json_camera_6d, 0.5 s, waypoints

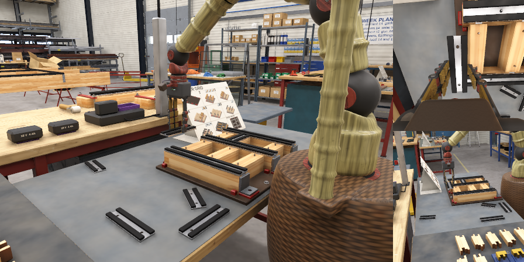R -71 -19 1122, -1 96 28, 75 19 -64, 45. Base. Camera 436, 0 -96 -27
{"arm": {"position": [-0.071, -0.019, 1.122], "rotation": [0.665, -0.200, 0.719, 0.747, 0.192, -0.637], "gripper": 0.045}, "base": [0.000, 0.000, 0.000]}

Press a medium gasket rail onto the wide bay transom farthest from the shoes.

{"arm": {"position": [-0.003, 0.013, 1.115], "rotation": [0.660, -0.198, 0.725, 0.751, 0.187, -0.633], "gripper": 0.033}, "base": [0.000, 0.001, 0.000]}
